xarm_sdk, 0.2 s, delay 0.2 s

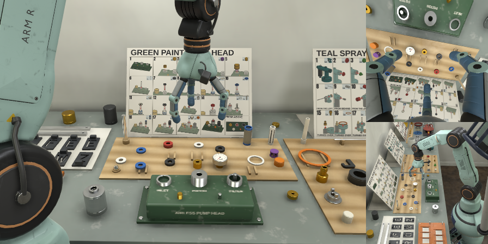R 353 -257 186, 0 0 -100, 33 95 0, 105, tips 0 -64 147, 51 30 147, -51 30 147. Base. Camera -334 -246 501, 89 3 -45, 3 -100 0
arm.set_servo_cartesian([353.0, -257.4, 185.9, -180.0, 0.0, 161.0])
arm.set_gripper_position(631)
arm.move_thumb(0.0, -64.2, 146.8)
arm.move_index(51.0, 29.7, 146.9)
arm.move_middle(-51.0, 29.7, 146.9)
base.move(0.0, 0.0, 0.0)

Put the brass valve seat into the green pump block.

arm.set_servo_cartesian([373.9, -260.9, 91.0, -180.0, 0.6, 148.7])
arm.set_gripper_position(451)
arm.move_thumb(0.0, -51.5, 146.7)
arm.move_index(35.3, 20.2, 142.8)
arm.move_middle(-35.3, 20.2, 142.8)
base.move(-0.2, 0.0, 0.0)
